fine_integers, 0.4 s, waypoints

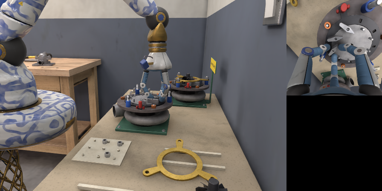R 502 138 104, 4 -7 -100, -64 76 -8, 25, tips 0 -21 146, 18 10 145, -17 10 145. Base. Camera 580 -574 317, -17 94 -28, 98 18 1
50250,13770,10402,-10747,29308,-1296,2512,0,-2107,14644,1823,1045,14547,-1689,994,14537,0,0,0

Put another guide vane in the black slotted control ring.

49455,15214,13624,-10747,29313,-1301,2809,0,-2132,14631,1780,1030,14577,-1984,1096,14681,9,-8,2
